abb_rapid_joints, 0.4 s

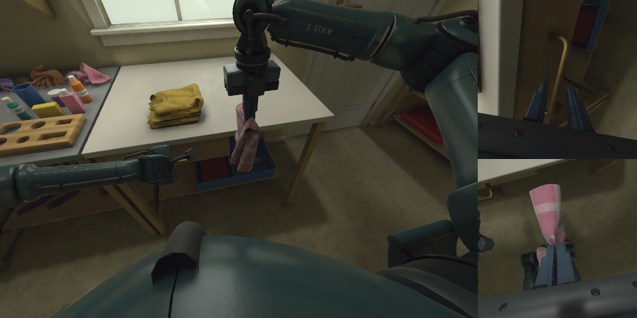R joints 100 34 -88 94 -81 97 61, 476 -137 954, 0 -1 -100, 0 -100 1, 3. L joints 77 31 -108 100 25 -63 5, 559 111 745, 70 -1 -71, -71 1 -70, 26. Torso joints 302. Base. Head -14 48. Camera 105 -19 1227, 64 -16 -75, -24 -97 0
T_ROB_R: MoveAbsJ [99.7,34.1,-87.8,94.2,-81.4,97.3,60.7], vmax, fine, tool0;
T_ROB_R: g_MoveTo 3.0;
T_ROB_L: MoveAbsJ [77.3,31.0,-108.1,100.0,25.0,-63.2,4.7], vmax, fine, tool0;
T_ROB_L: g_MoveTo 26.1;
Set_torso [301.5];
Set_base [0.0,0.0,0.0];
Set_head [-13.8,48.5];

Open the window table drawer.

T_ROB_R: MoveAbsJ [99.8,34.1,-87.8,94.1,-81.3,97.4,60.7], vmax, fine, tool0;
T_ROB_R: g_MoveTo 0.5;
T_ROB_L: MoveAbsJ [77.4,29.9,-109.1,97.4,25.1,-61.3,4.9], vmax, fine, tool0;
